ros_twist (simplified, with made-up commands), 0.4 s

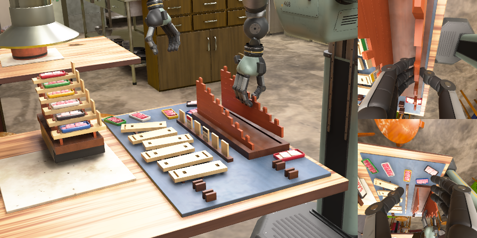R 446 -387 233, -6 26 -96, -98 -22 0, 58, tips 0 -39 145, 23 37 147, 0 37 147, -23 37 147. L 312 -3 116, 10 -1 -99, -99 0 -10, 1, tips 0 11 144, 23 -8 147, 0 -8 147, -23 -8 146. Base. Camera 1080 1266 616, -36 -87 -35, -92 40 -5

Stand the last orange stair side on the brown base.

right_twist: {linear: {x: 0.000, y: 0.000, z: 0.000}, angular: {x: 0.00, y: 0.00, z: 0.00}}
right_gripper: {position: 0.058}
right_thumb: {thumb_x: 0.000, thumb_y: 0.000, thumb_z: 0.000}
right_index: {index_x: 0.000, index_y: 0.000, index_z: 0.000}
right_middle: {middle_x: 0.000, middle_y: 0.000, middle_z: 0.000}
right_ring: {ring_x: 0.000, ring_y: 0.000, ring_z: 0.000}
left_twist: {linear: {x: 0.003, y: 0.001, z: -0.010}, angular: {x: -0.04, y: -0.01, z: -0.01}}
left_gripper: {position: 0.000}
left_thumb: {thumb_x: 0.000, thumb_y: 0.000, thumb_z: 0.000}
left_index: {index_x: 0.000, index_y: 0.000, index_z: 0.000}
left_middle: {middle_x: 0.000, middle_y: 0.000, middle_z: 0.000}
left_ring: {ring_x: 0.000, ring_y: 0.000, ring_z: 0.000}
cmd_vel: {linear: {x: 0.000, y: 0.000}, angular: {z: 0.000}}
